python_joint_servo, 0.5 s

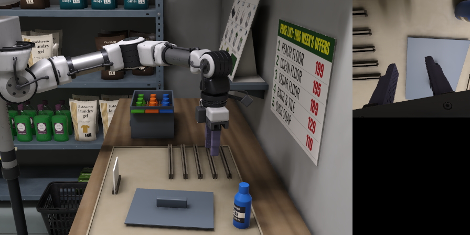R joints -29 99 88 86 -99 -93 -67, 790 -139 165, 0 0 -100, 17 -99 0, 42. Torso joints 647. Base. Camera 668 -1062 587, 3 94 -34, 100 -3 1
arm.servo_j([-0.512, 1.731, 1.532, 1.502, -1.731, -1.624, -1.165])
arm.gripper.move(0.042)
torso.move(0.647)
base.move(0.000, 0.000, 0.000)

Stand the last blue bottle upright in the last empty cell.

arm.servo_j([-0.148, 1.715, 1.569, 1.069, -1.698, -1.636, -0.948])
